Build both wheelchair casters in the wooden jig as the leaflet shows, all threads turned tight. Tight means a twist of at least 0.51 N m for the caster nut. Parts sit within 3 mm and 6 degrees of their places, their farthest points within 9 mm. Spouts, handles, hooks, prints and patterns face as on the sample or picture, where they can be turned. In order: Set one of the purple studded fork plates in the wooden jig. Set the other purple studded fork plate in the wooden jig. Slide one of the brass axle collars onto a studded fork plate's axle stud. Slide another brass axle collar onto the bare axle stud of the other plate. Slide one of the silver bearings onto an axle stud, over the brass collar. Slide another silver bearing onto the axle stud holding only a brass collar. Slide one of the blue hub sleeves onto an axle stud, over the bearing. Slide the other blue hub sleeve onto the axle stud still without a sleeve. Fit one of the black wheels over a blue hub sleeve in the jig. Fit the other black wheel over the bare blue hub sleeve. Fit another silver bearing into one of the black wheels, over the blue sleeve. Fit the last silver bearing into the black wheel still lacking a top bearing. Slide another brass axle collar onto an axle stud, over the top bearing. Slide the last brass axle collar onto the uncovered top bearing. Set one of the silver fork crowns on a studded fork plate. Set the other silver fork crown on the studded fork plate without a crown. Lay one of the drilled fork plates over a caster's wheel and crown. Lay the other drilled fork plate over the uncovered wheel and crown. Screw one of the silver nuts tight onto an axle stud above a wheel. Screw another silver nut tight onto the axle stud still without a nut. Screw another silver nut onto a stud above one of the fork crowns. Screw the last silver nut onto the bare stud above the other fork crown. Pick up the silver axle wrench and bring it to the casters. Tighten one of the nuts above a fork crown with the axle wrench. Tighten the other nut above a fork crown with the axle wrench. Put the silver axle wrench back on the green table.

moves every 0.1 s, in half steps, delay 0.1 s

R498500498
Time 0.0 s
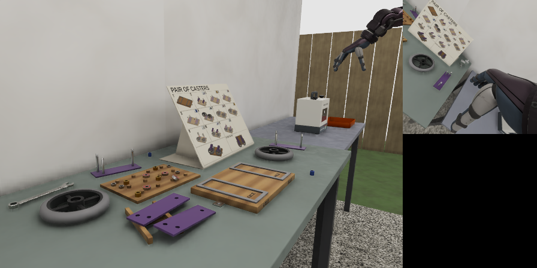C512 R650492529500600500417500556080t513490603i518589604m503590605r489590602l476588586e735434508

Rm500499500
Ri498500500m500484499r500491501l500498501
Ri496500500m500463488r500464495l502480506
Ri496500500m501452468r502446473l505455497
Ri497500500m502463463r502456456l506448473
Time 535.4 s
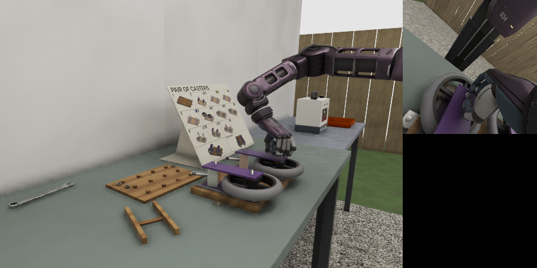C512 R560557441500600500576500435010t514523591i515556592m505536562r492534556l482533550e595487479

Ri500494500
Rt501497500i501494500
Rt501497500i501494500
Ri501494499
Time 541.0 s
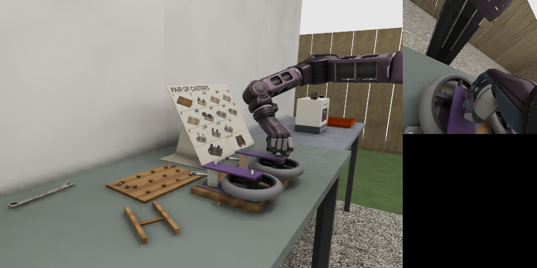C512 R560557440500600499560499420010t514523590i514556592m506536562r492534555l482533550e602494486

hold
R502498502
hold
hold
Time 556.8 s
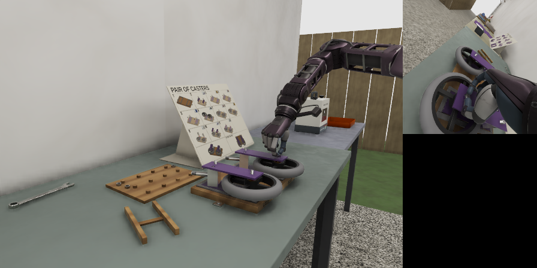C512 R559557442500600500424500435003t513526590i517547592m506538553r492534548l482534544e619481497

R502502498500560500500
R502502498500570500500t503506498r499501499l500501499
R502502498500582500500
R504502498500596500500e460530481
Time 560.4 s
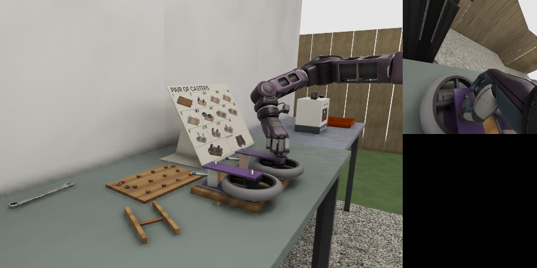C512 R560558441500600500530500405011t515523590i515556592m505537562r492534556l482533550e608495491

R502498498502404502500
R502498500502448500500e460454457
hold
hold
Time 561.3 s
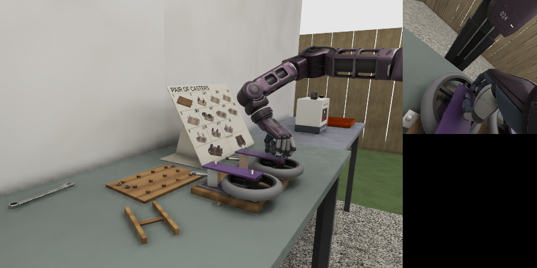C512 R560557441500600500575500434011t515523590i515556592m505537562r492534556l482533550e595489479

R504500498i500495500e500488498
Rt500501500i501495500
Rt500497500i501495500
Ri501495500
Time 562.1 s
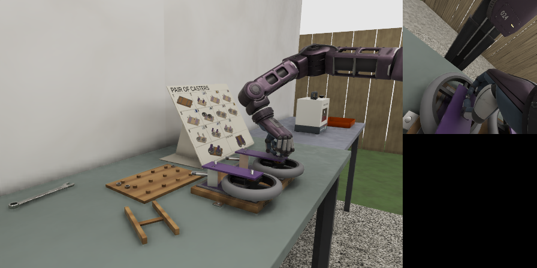C512 R561558440500600500574500433005t515524590i516546593m505537562r492534556l482533550e595487480

R496500502500610500500t501508497i501495496m500500497r500500497l500500498e572506564
R498498502500616500500t501506498l501500498
R500500500500614500500m500500497r500500498l501500498
R500500500498608500500m500500497r500500498l501500498e562478537
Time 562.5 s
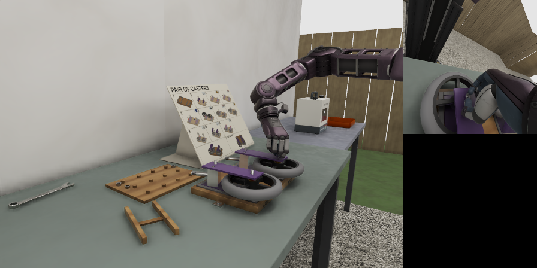C512 R560558441500600501514501401004t513526590i515548592m505537560r492534553l482533548e607487490

R502500500498594500500i501493497r500500498e548480526
R504500498500578502500m500500497r500500498l500500498e533480515
R504502498500564502500e519480506
R504502498498554500500i501494497m500500498r500500498l500500498e514484505
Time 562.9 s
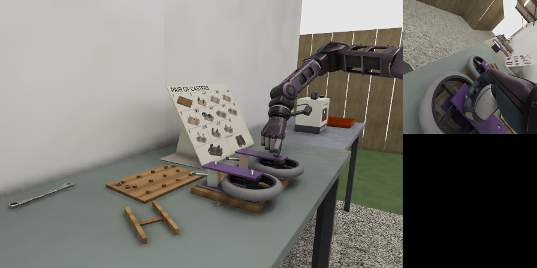C512 R559558442500600501449501414003t512526590i515547592m505537557r492534551l483533546e617483496

R504502496498550498500t504505498m500500498r500500498e515508509
R504502496498550500500e524536516
R504502498500554500500
R504502498500560500500t506505497m500501499r500501499l500501499
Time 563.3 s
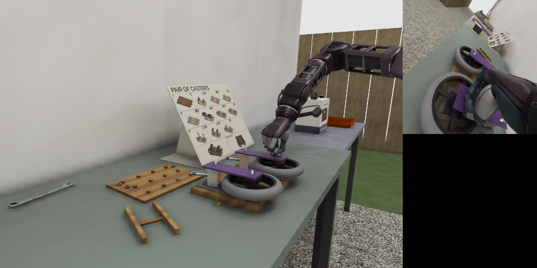C512 R559558442500600500422500438003t511526590i515547592m505537554r492533549l482533544e620484497

R504502496500570500500
R504502496500582502500
R505500493500598502500e460536483
R505500491500610502500t507505498r499501499l500501500e431512464
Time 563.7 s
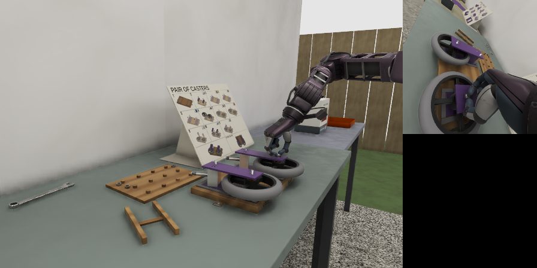C512 R559558443500600500402500481003t510527590i516546591m505538553r492534548l482534543e621492498

R507502485498610500500t505504498i501494497
R507500485500606500500e383400406
R503500492502572500500t503503500i501492496r500501499e407388408
R502498498504534502500t502503500e459436451
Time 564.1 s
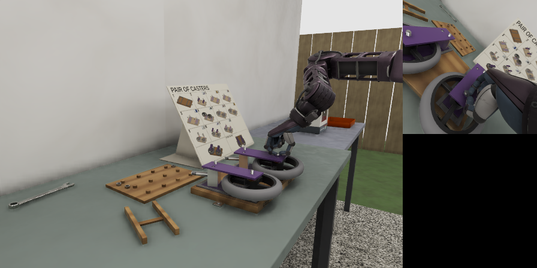C512 R560558442500600499419501559001t512529588i516546591m505538553r491535547l482535543e599480483

R502500498
hold
hold
hold
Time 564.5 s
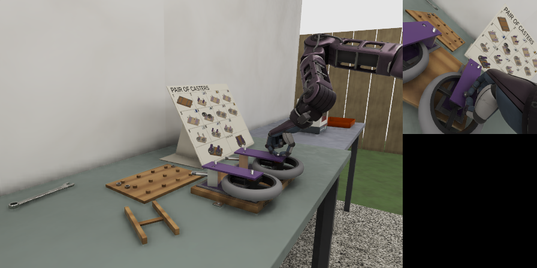C512 R560558443499600499424500566000t512529589i516545592m505538553r491536547l482535543e599479481

hold
hold
Rt502503499i501494497e495492492
R501498494t500501500i500498499
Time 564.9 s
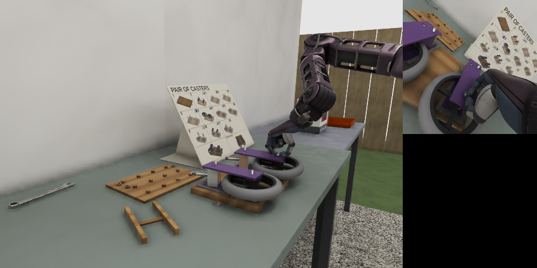C512 R560558443500600500424500566000t512529589i516545592m505538553r491536547l482535543e599479481

Rt500499500i500501500
R499498494502492500500t500496500i500503500
R498498496502454500500t500494500i499505499e526486522
R498498496500412500500t502492502i499509499m500499504r500500503l500500501e561494553
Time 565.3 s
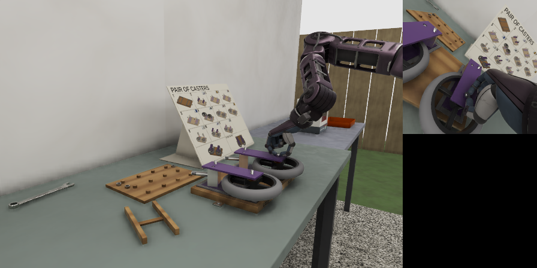C512 R560558443500600500423500564003t511527590i515548592m505538553r491536547l482535543e598477481

R500500498500390500500t502495501i499509499m500500505r500499503l500498505e587524575
R500500498500388500500t502500501i499505500m500500505r500498506e595542578
R498500498500396500500i500501500m500500505r500500504l500499502e582542559
R498498498500408502500t501503500m500499504r500500503l500500501e555524533
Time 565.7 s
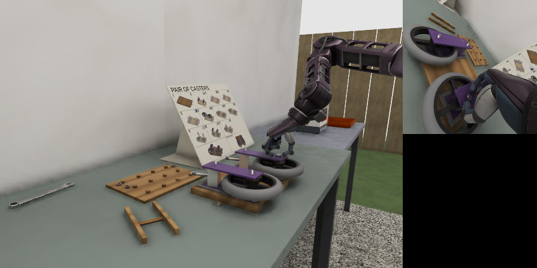C512 R560558442501600500400501500014t513520591i514557591m505537557r492535551l482533547e613480493

R498498496500424502500i500499500m500499503r500500502l501500501e529504515
R498498496500436502500m500500502l501499502e508490501
R500500498500444500500t501500500l501500501e498486496
R500500498500448500500r500500501l500500501e496500498
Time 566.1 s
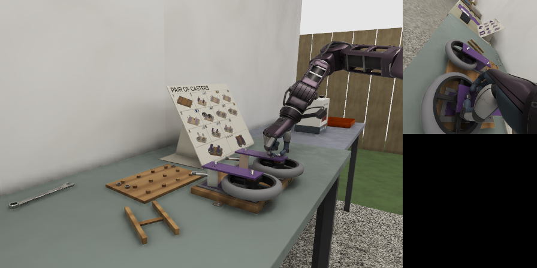C512 R560558442500600501415500447010t514523591i514556591m505536562r492534554l482533548e620482497

R498500498500450500500l500500501e498516502
R500500496500448500500l500500501
R502500496500442500500
R504498496500432500500
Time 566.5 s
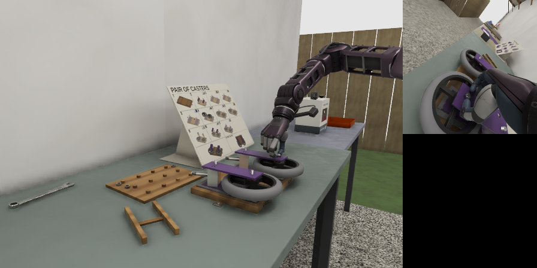C512 R559558442500600501440500420011t515523591i514556591m505537562r492534555l482533550e619484497

R504500496500416500500
R501500494500400500500e450536474
R501500494500390500500e432518460
R501500494500386500500
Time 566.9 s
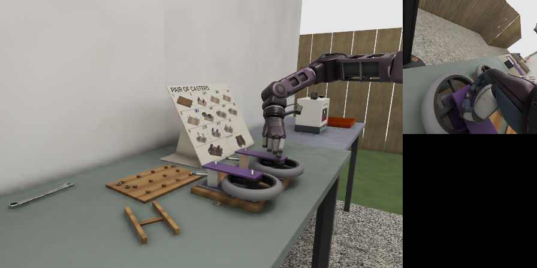C512 R560558442500600500493500400011t515523591i514556591m505537562r492534555l482533550e613493495

R504500496502382500500
R506500497502390500500
R504500498502430500500e445442445
R500498500502472502500
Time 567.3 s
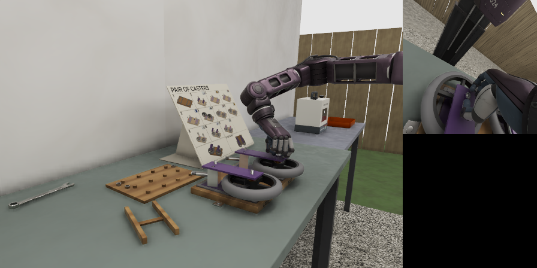C512 R560558441500600499567500426011t515523591i514556591m505537562r492534555l482533550e598494483

hold
R502500502
hold
hold
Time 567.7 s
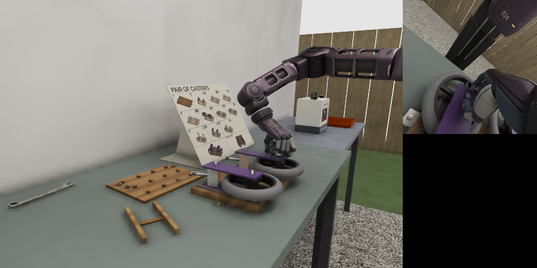C512 R560558441499600500576500434011t515523591i514556591m505537562r492534555l482533550e595489480

R503496494502500498500t500505500i501495500
hold
R504498496
Rt500498499i500495500
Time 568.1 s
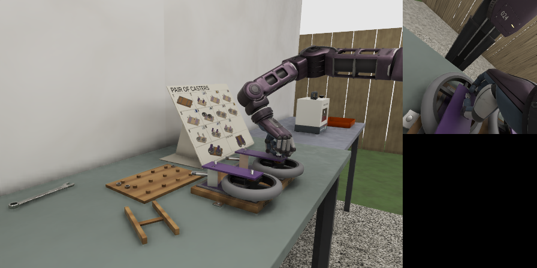C512 R560558441500600501576500434006t515526591i515553592m505537562r492534555l482533550e595488479

Rt500497499i500495500
Ri500495500
Rt500499500i501495500
R500500498500508500500i501495500
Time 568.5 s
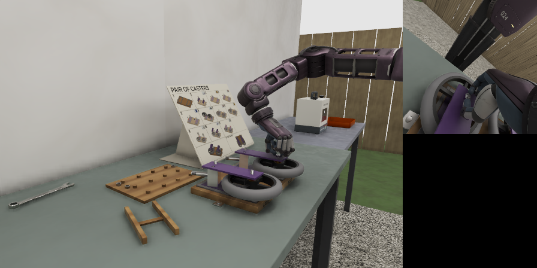C512 R561558441500600501576500434006t514524590i515548592m505537562r492534555l482533550e595488480

R500500498500546500500t500502500i500498499e522498524
R498500500500588500500t500505499i500497497m500500498r500500498l500501499
R496500502500610500500t501507498i501495496m500500497l501500498
R496500502500616502500r500500498
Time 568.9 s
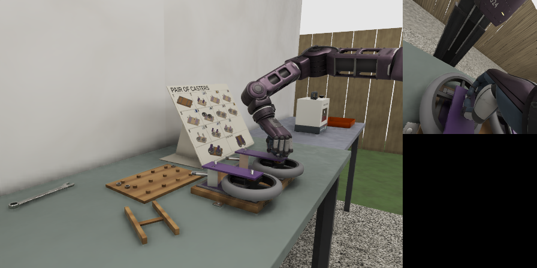C512 R560558440500600501552500415004t514525590i515546592m505537562r492534555l482533550e600488484

R498500502500616502500t502504498m500500497r500500498l501500498
R500500502500608500500m500500497r500500498l501500498e562480537
R502502502500592500500r500500498e548482526
R502502500500578500500m500500497r500500498l500500498e533478515
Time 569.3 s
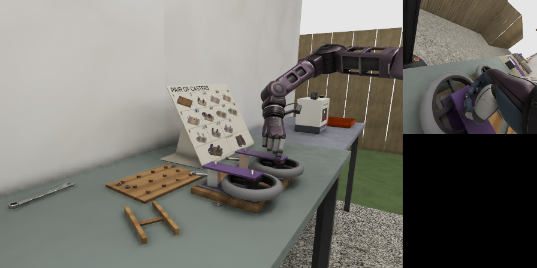C512 R559558441501600501476501403003t513526590i516547592m505537558r492534552l483533547e613485494

R502502500498566502500e523476508
R502502500498556500500m500500498r500500498l500500498e514486505
R504502498500550500500m500500498r500500498e517508511
R504502498500550500500e522534516
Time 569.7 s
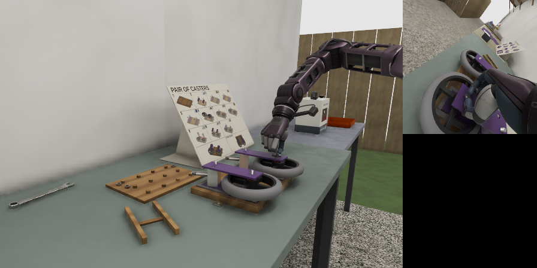C512 R559557442501600501430501428003t512526590i516547592m505537555r492534550l482533545e619481496

R504502498500554500500
R504502498500558500500
R504502498500570502500t506504498i501494497m500501499r500501499l500501499
R504502498500582502500
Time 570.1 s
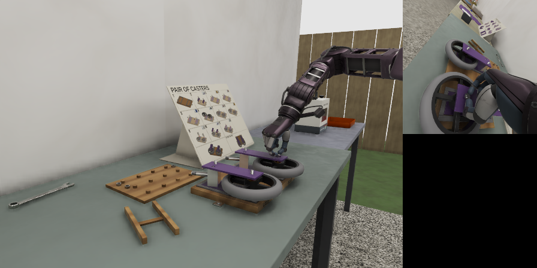C512 R559558443501600500408501460003t511526590i516547591m505537554r492534549l482533544e622490499

R504502496500598502500e460532483
R505502493500608500500
R505502488500612500500t504504498r499501499l500501500
R505502488502608500500t505506498i501492497e379396402
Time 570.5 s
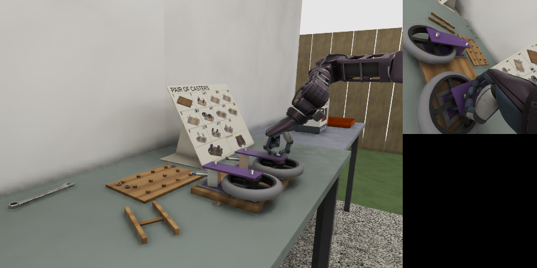C512 R560558444501600499404501528001t511528589i516546591m505538553r492535548l482534543e610493493

R501498492504574502500e408386412
R502498498e462440453
hold
R502500498500502500500t504504499i500493496
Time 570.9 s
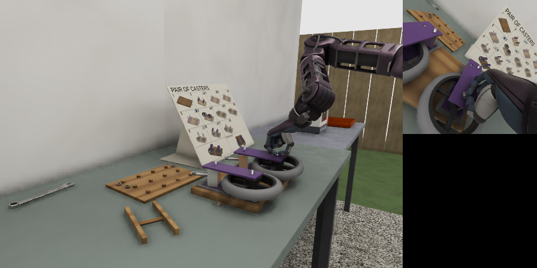C512 R560558443500600500424500565000t511531588i517544592m505538553r491536547l482535543e599479482

hold
R499498492
hold
hold
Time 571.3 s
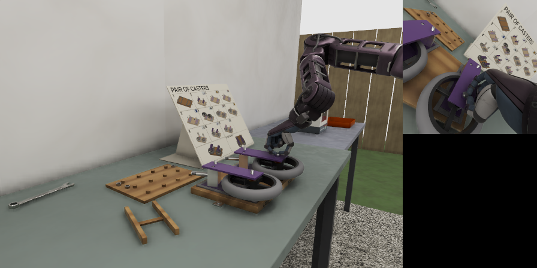C512 R560558443500600500425500566000t512531588i518543592m505538553r491536547l482535543e599479481

Rm500500501
R499498494t503499501i499500498m500499504r500500501l500500501e497488494
Rt503494503i498508500m500500505r500499506l501499505e497486494
R499498494500492500500t503492503i498512500m500498507r500498507l501498506
R499498494500454500500t503491503i497513500m500499506
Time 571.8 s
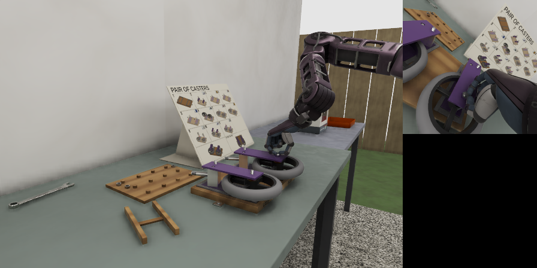C512 R560558443500600500424500565000t512530589i516547591m505537557r491535550l482534546e599477481

R498500496500412500500t503493501i498507500r500499504
R500500496500390498500t502497499i499502500r500500502l500500501e585524573
R500500498500388500500t500500499l500500501e593546574
R498500498500396500500t499502499e579544557
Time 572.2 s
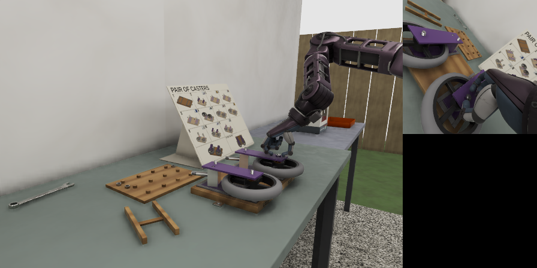C512 R560558442501600500402501521013t515521591i514556592m505536562r491533555l482533549e608478489

R498500498500408500500t499502500e555524535
R497498494498424500500e529510515
R499498494498436500500e512498505
R500498496498444502500e502496500
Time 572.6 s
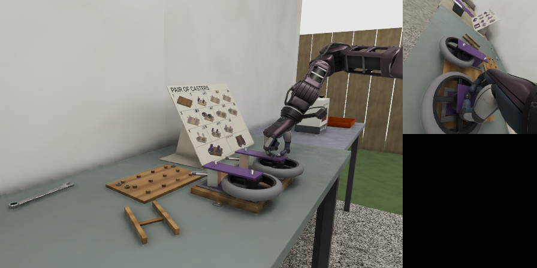C512 R560558442501600501413502451011t514523591i514556592m505536562r491534556l482533550e620484497

R498498498500448502500e498504500
R500500498500450500500e498520502
R502502498500450500500
R502500496500442500500
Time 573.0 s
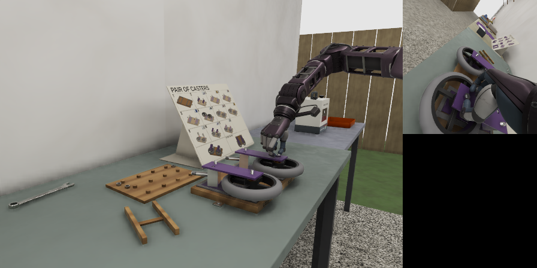C512 R559558442501600501432501426010t514523591i514556592m505536562r491534556l482533550e620485497

R501500494500432500500
R501500494500414500500
R504500496500400500500
R503500494498390500500e434520460
